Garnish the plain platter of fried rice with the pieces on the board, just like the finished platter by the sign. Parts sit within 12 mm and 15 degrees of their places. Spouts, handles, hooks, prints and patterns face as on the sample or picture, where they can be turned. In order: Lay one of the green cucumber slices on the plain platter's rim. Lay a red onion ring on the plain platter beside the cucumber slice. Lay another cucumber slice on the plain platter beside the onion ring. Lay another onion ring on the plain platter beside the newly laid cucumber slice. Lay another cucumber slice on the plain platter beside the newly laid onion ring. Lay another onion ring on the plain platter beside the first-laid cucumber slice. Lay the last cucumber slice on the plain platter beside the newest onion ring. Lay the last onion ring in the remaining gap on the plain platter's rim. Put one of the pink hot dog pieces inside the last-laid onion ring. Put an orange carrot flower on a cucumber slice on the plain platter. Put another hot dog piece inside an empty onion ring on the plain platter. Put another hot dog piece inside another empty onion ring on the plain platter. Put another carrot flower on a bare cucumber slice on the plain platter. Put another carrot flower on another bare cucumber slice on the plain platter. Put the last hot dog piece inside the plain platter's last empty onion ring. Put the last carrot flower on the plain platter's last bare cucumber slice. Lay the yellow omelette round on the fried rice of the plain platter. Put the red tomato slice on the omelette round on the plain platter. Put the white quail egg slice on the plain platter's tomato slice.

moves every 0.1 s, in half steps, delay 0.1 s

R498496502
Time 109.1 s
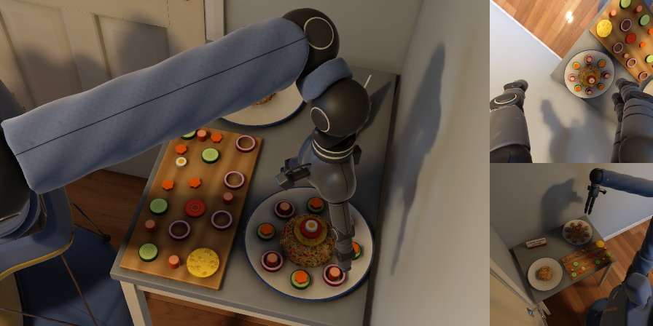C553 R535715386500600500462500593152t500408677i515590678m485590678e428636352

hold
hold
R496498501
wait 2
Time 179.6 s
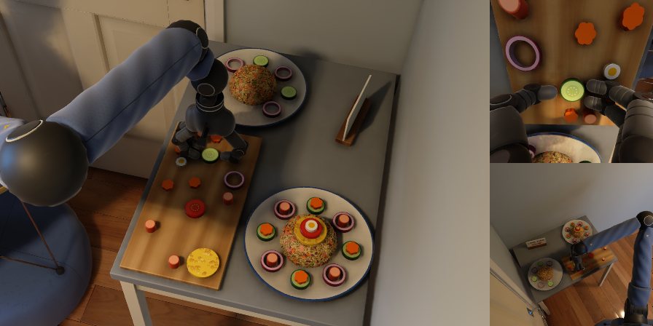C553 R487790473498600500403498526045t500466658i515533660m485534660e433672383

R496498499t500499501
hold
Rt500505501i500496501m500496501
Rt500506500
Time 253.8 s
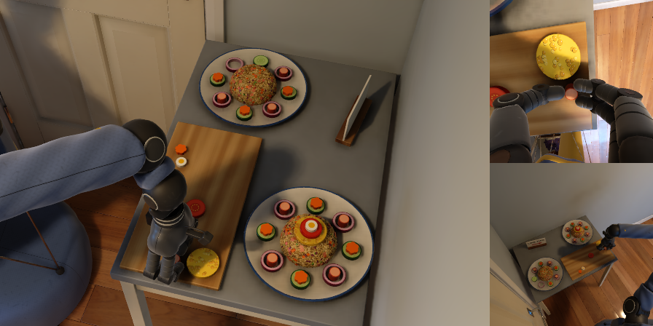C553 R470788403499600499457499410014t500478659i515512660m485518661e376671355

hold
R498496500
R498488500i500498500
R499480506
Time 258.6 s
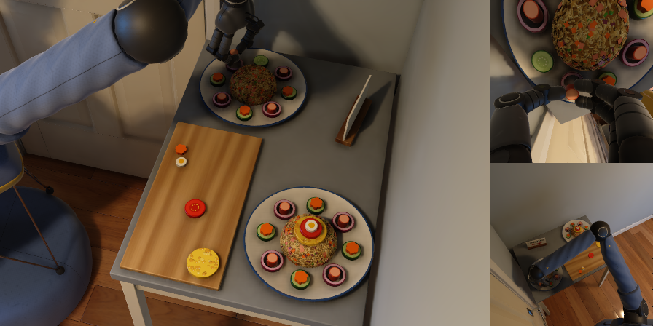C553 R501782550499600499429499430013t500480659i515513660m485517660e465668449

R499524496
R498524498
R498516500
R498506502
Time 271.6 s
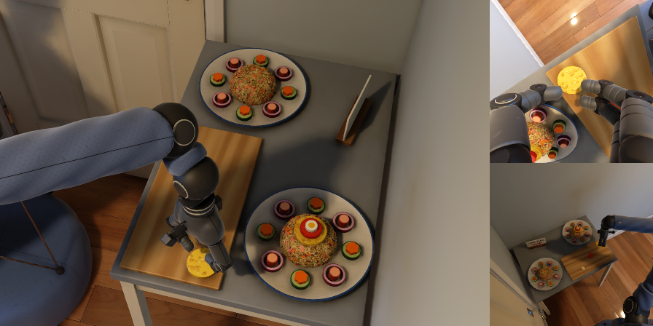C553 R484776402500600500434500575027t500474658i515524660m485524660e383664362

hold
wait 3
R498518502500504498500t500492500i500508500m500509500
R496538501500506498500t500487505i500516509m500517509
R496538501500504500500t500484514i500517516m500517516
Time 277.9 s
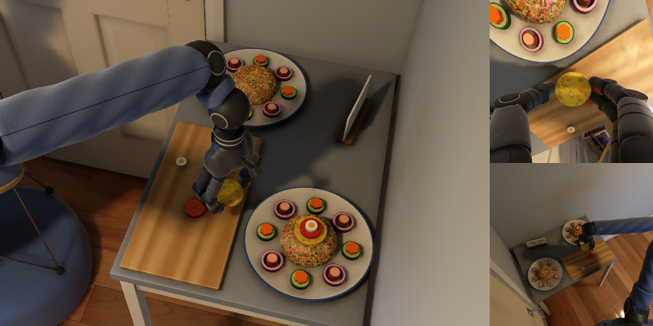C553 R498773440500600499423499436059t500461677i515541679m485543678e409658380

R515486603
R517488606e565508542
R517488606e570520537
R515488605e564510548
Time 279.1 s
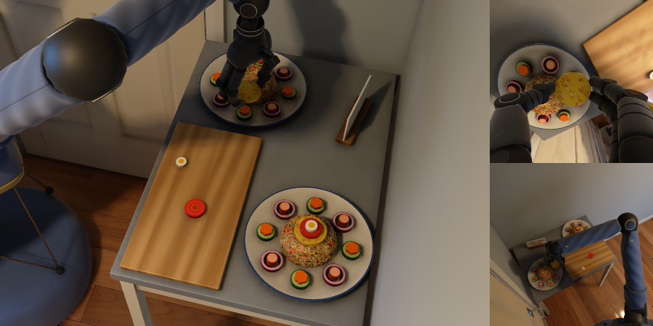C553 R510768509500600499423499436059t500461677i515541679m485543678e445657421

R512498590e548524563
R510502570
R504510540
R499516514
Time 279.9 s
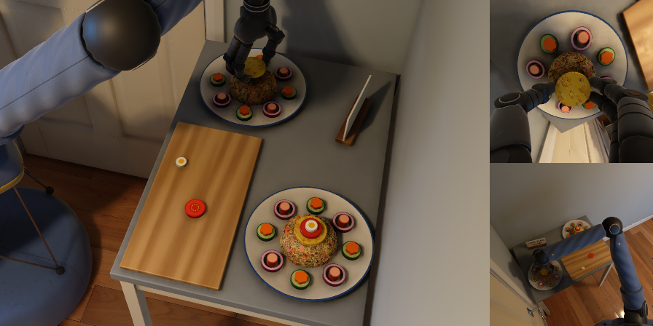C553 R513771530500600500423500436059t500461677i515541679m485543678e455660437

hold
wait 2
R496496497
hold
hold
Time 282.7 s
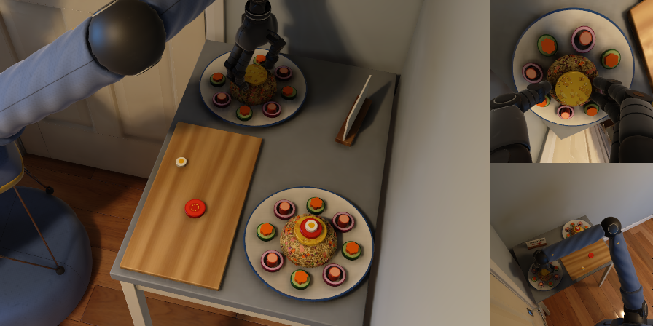C553 R514777529500600500423500436076t500451677i515549679m485550678e457662437

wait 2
R498484500t500507492i500492492m500492492
R496472497t500511487i500488487m500488487
R488466481t500511486i500490488m500489488
R480468457t500505498i500499500m500499500
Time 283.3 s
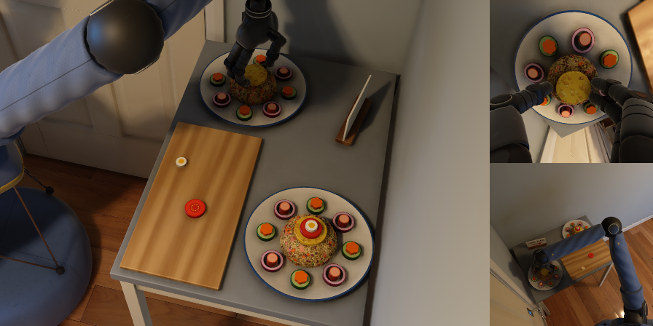C553 R514773529500600500423500436057t500459667i515539669m485539668e455660435

R472474431t500497503i500499496m500499496e479506432
R465480415t500499499i500498495m500498495e477512415
R462486406t500501495i500497494
R460488406t500503496i500501500m500501500
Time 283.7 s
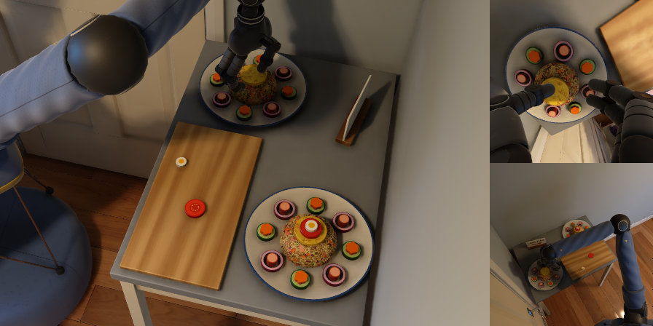C553 R509769515501600500423501436053t500460666i515536664m485536664e450661422

R460494406498500502500t500501501i500498500m500498500
R460496406t500499501i500500499m500500499
R461498404t500499500i500499499m500499499e469532414
R461498404498500502500t500502499i500498499m500498499e469540414
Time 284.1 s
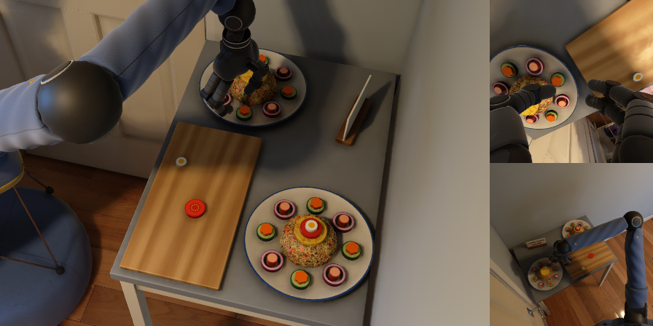C553 R500768493500600501423501436051t500462663i515535662m485535662e440667397

R460500406t500501497i500500499m500501500
R460502406i500501500m500501500
R463504411m500501500
R467504415e455526440
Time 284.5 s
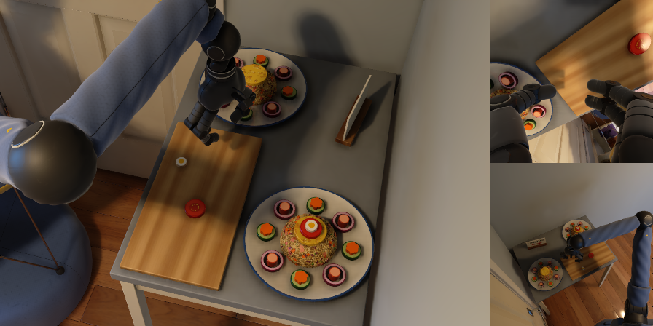C553 R493769474500600501423501436049t500463661i515535662m485535662e434675382

R466506417e444510447
R466506419e434496456
R466510419e421474469
R464514417e404452480
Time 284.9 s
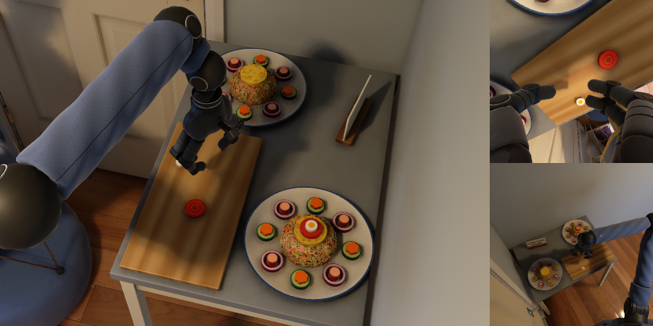C553 R486771457500600501423500436050t500463660i515536662m485536662e422679368

R466520417e400444491
R471528433498500500500e420448504
R481534453e455476501
R491532476
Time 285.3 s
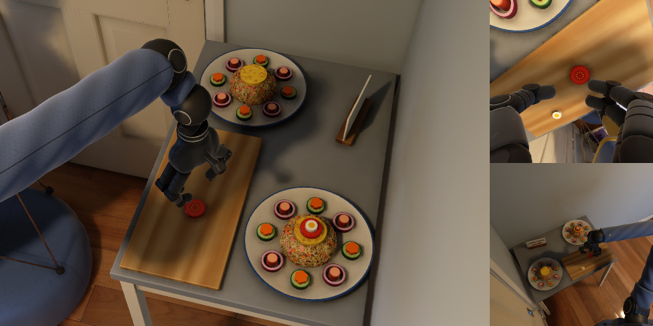C553 R480776440499600500423499436050t500463660i515536662m485535662e402668366

R495524493
hold
hold
R498496502
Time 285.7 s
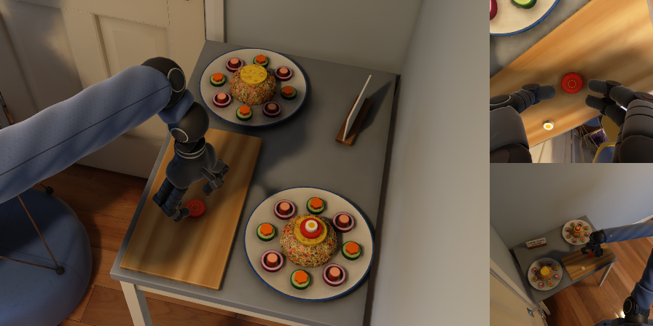C553 R479781437499600499423499436050t500463660i515536662m485536662e400668365

hold
hold
hold
R498496502
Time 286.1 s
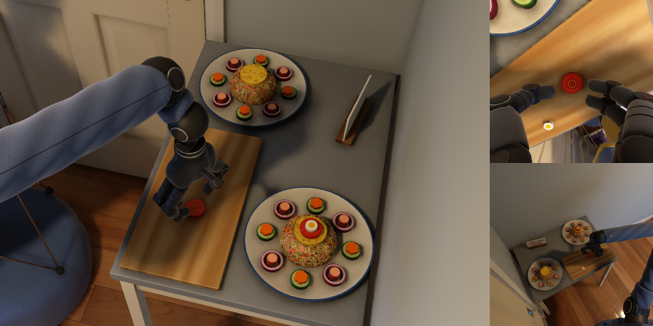C553 R479782437499600499423499436050t500463660i515536662m485536662e400668365

R497496504
hold
hold
R500520500
R500540498
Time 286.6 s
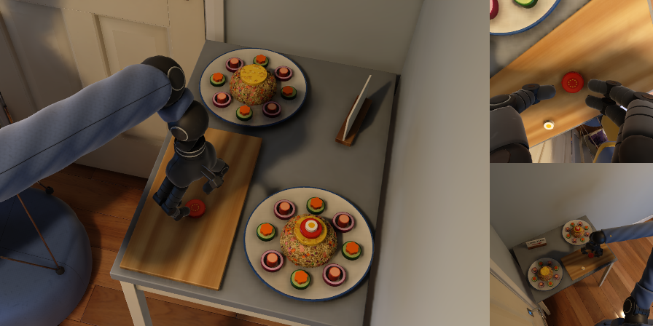C553 R479781437499600499423499436050t500463660i515536662m485536662e400668365

R500540500
R498526500
R496510501
hold
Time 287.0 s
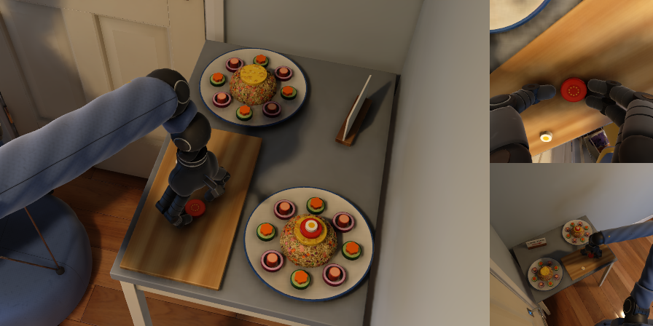C553 R479789437499600499423499436050t500463660i515536662m485535662e404672363

hold
hold
R498502500t500505499i500495499m500495499
R498504500
hold
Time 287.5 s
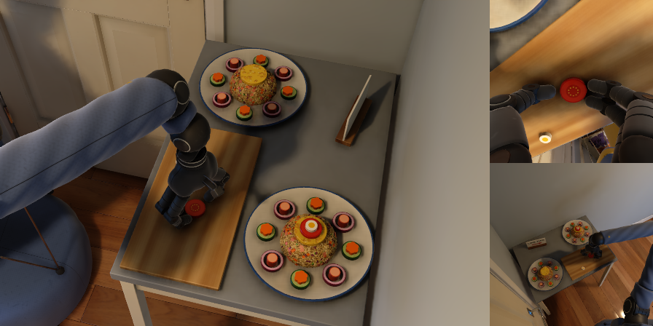C553 R479790437499600499423499436048t500464660i515535661m485535661e404672363

Rt500503500i500494500m500495500
Rt500507500m500495500
Ri500495500m500495500
R498502502t500500499i500499500m500499500
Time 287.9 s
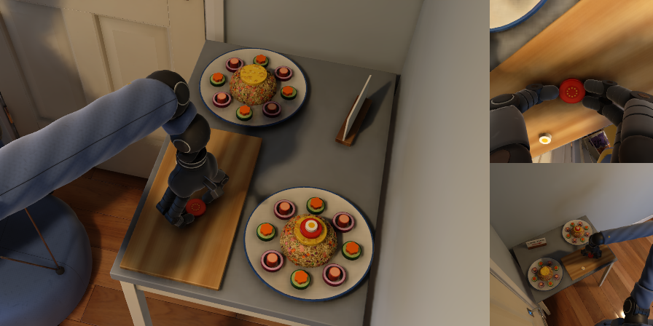C553 R479790437499600499423499436037t500469659i515529660m485529660e404673363

Rt500501498i500498499m500498499
hold
hold
Rt500502500i500498500
hold
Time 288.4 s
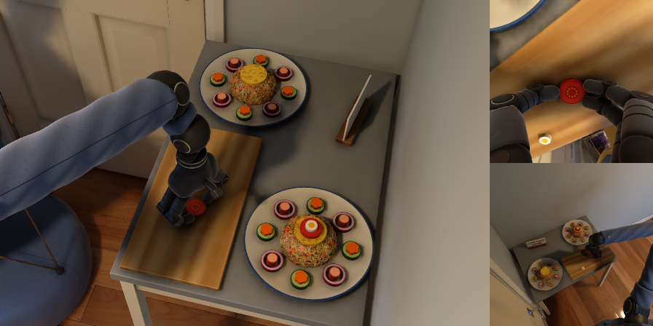C553 R479790437499600499423499436036t500470658i515528659m485528659e404673363

hold
R498498502
R498492502
R499482504
R505466517
R511458537m500498500
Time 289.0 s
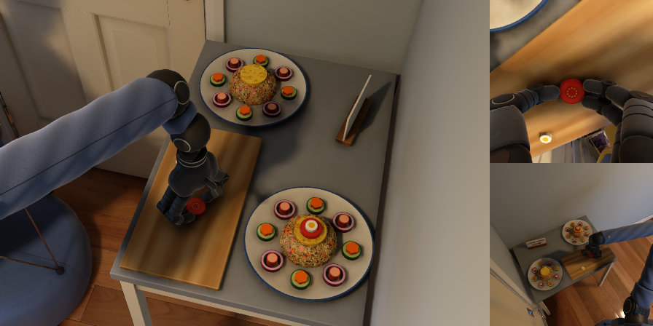C553 R479789437499600499423499436035t500470658i515528660m485528660e404672363

R520460563t500502500
R528464581
R532468592t500503499i500498499
R531472594m500498499
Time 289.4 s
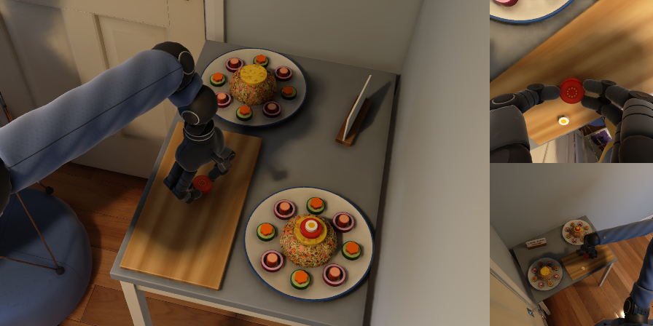C553 R485780452499600499423499436035t500470659i515528660m485528660e414665376

R531476594
R531478594502500500500i500498500
R531480594
R531482594
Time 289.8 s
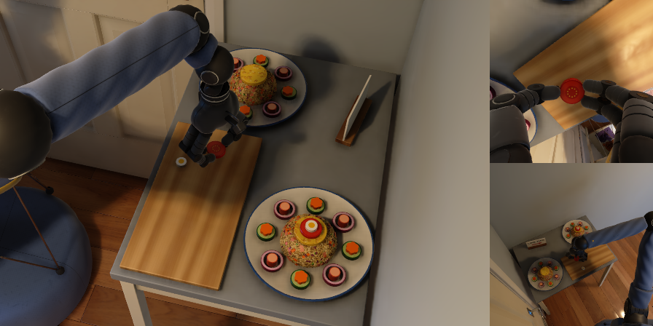C553 R491776469499600498423498436034t500471658i515527660m485527660e423659389

R533482595e563506560
R533482595e563512558
R533484595e556504567
R531484596e560512566
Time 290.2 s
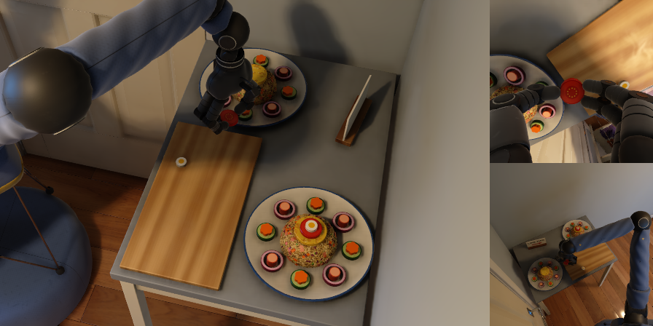C553 R500773493498600498423498436034t500471658i515527660m485527660e438656410

R531484594e556514567
R534486593e548508575
R533486595e552516574
R531486594e550518574
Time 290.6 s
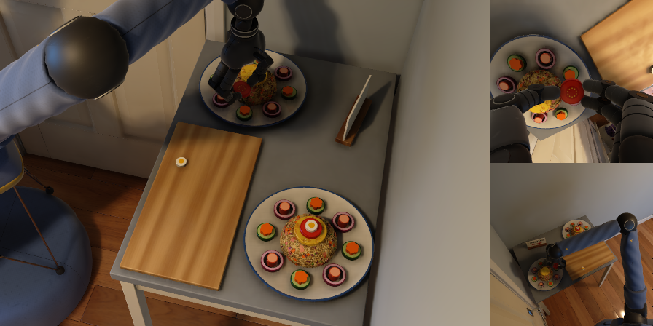C553 R506770511499600498423498436034t500471658i515527660m485527660e446657422

R528490581e536508571
R521494568e524504560
R508504539e523516527
R502516511e523526499
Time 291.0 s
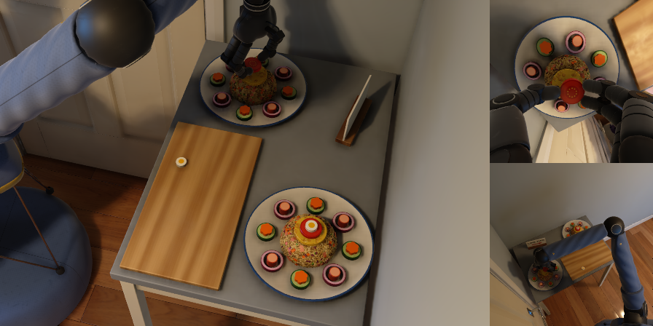C553 R513769528499600498423498436033t500471658i515527660m485527660e453658438

R498514498e519522490
hold
hold
hold
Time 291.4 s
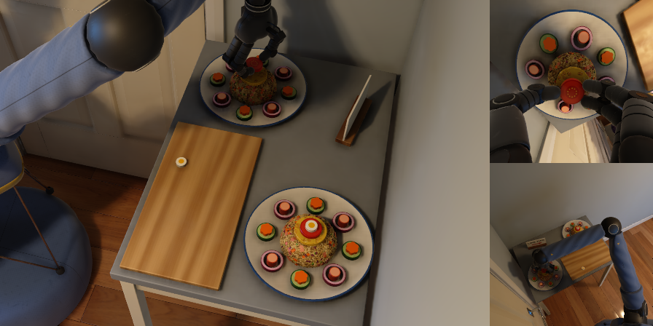C553 R513772530499600499423499436033t500471658i515527660m485527660e456661438

R498510498
R501524496
R500528498
R498522500
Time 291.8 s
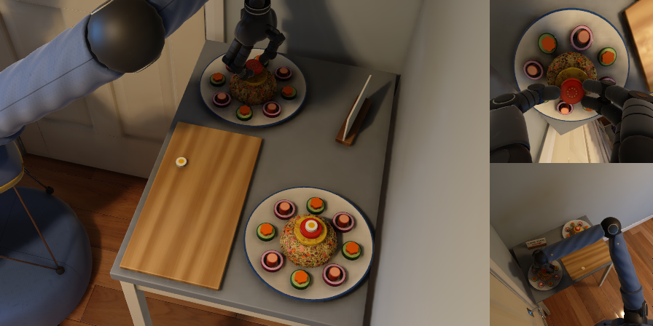C553 R513774530499600499423499436033t500471658i515527660m485527660e457662438

R496510499
hold
hold
hold
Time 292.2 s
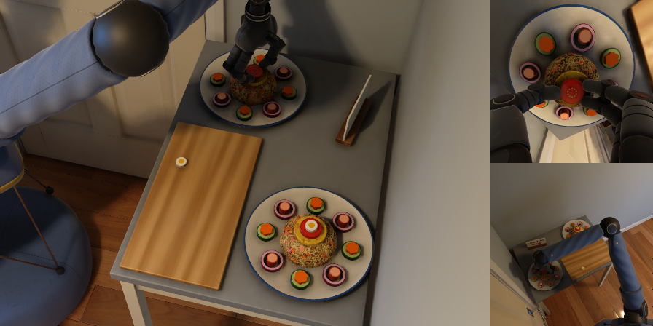C553 R513778529499600499423499436033t500471658i515527660m485527660e458664437

R498496502t500501500
R498494502i500499500m500499500
Rt500499500i500501500m500501500
R496494499t500498500i500502500m500503500
R496486499t500496500i500504500m500504500
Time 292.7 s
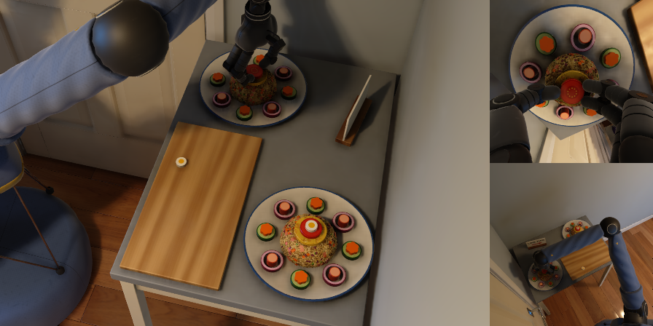C553 R513777529499600499423499436035t500470659i515527660m485528660e458663437

R495474497t500495500i500505500m500505500
R485470485i500505500m500504500
R470474465
R457480442
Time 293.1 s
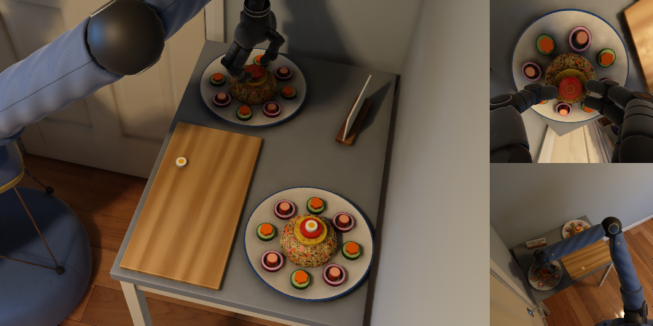C553 R512774528499600499423499436044t500466659i515532660m485532660e456662436

R446484427t500499500m500501500e476510417
R441490420e476518411
R441494420e473520413
R441498420e471522414
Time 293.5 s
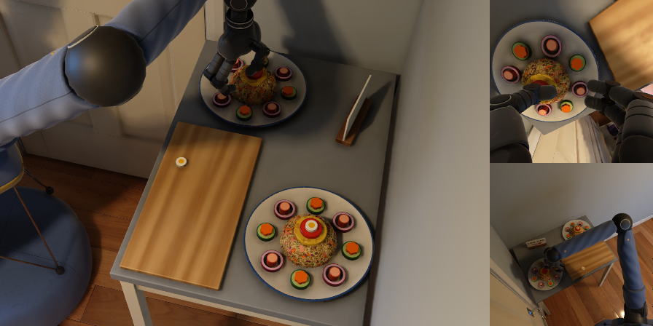C553 R500771511500600500423500436047t500465659i515534660m485534660e448664413

R441498422e471526414
R441502420e470532416
R441504420e468536416
R441506420e468544416
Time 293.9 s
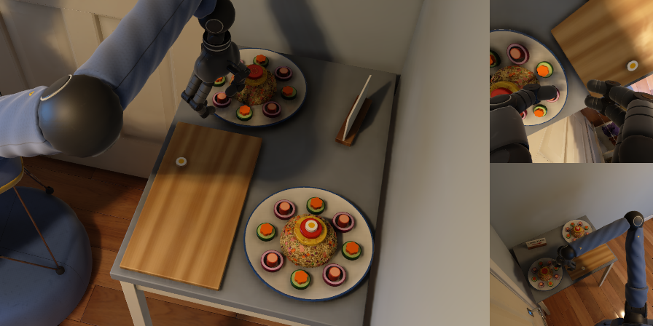C553 R490771496500600500423500436047t500465659i515534660m485534660e443668398

R441506422e470550416
R446512427
R449514432
R455520442e464530446
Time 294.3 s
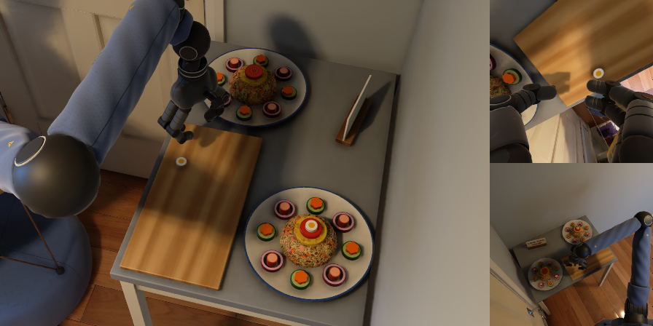C553 R477774478500600500423500436047t500464659i515534660m485534660e434682375

R463528451e452498464
R474528468e461484482
R486526487e481488494
R496518497e496496501
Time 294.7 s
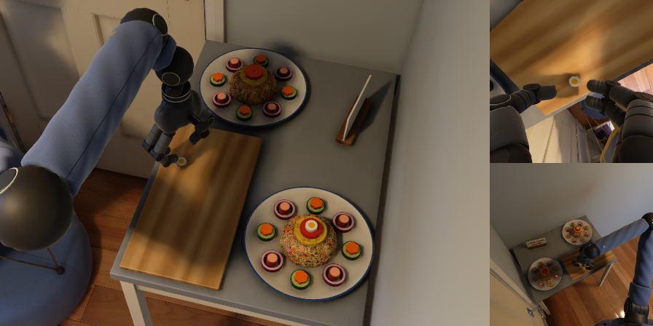C553 R470779469499600500423499436047t500464659i515534660m485534660e427681370

R500508500
hold
hold
Ri500499500m500499500
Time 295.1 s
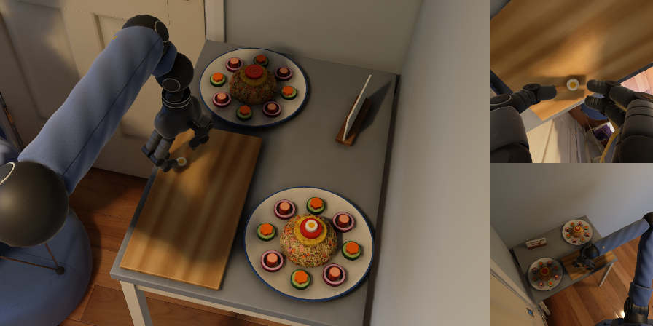C553 R470782468499600499423499436047t500464659i515534660m485534660e426680371

R498502502t500508500i500495500m500495500e498498500
R498506502t500509500e493490505
R498510502t500506500i500495500m500495500e493488505
R498512502t500503500i500495500m500495500e493490503
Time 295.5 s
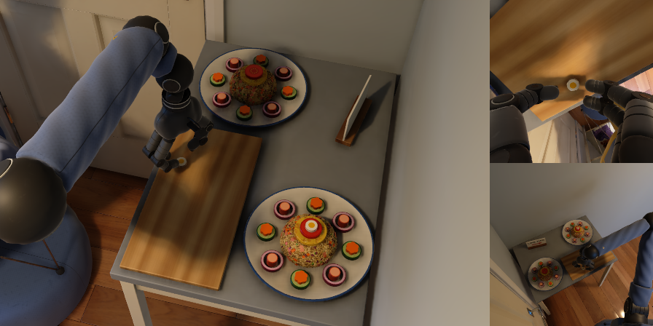C553 R470783468499600499423498436037t500470659i515530660m485530660e425678372

R498514500t500499500i500499500m500499500e493490503
R498512500t500501499i500498499m500498499e493490505
R498510500t500501500i500498500m500498500e493488505
R498510502t500502499i500497499m500497499e495490505
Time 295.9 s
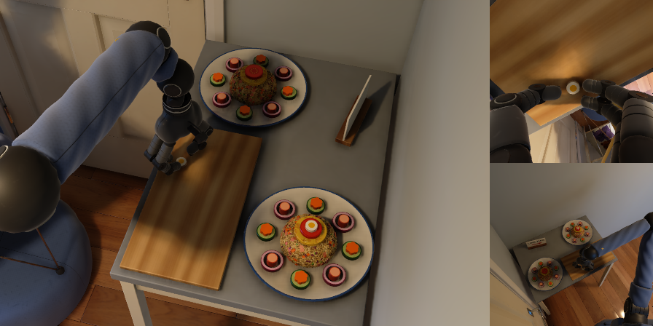C553 R470786468499600499423498436032t500472658i515527660m485527660e424674374

R498512500t500506497i500493498m500494498e502502502
R498514500t500501500i500499500m500499500
R498510502t500504499i500497499m500497500
R498502502t500497502i500503502m500502502
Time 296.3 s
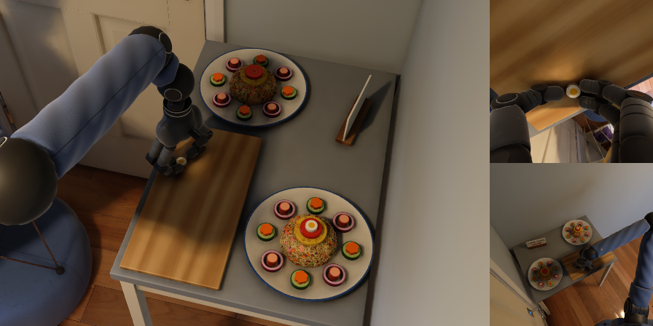C553 R470790468499600499423498436023t500476657i515522659m485523658e423672375

hold
hold
R498500500t500503501i500497501m500497501
Rt500505501i500496501m500496501
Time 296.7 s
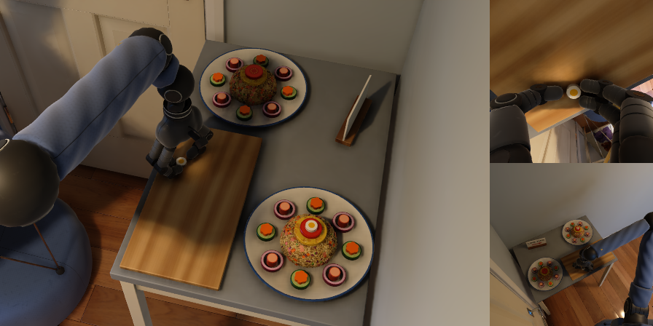C553 R470790469499600499423499436026t500475658i515523660m485524660e424673375

R496500499i500495500m500495500
Rt500504500i500495500m500495500
Ri500495500m500495500
Rt500503500i500495500m500495500
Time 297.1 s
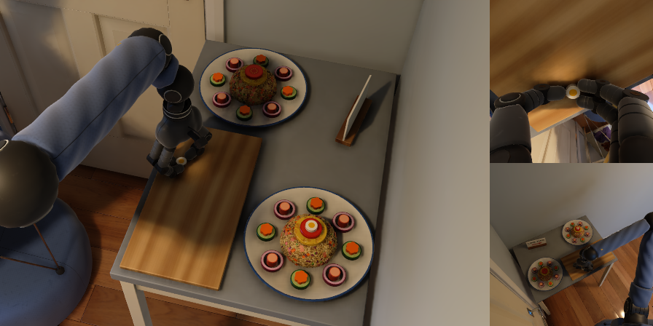C553 R470790468499600499423499436016t500480658i515518660m485519660e423673375

Rt500499500i500499500m500500499
R498502500i500500499m500500499
Rt500500499
Rt500501500i500499500m500499500
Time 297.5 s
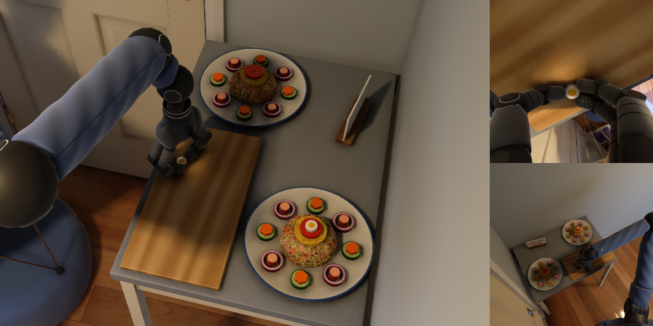C553 R470790468499600499423499436015t500479658i515517659m485517660e424673375

hold
R498498502
R498492502
R499482504
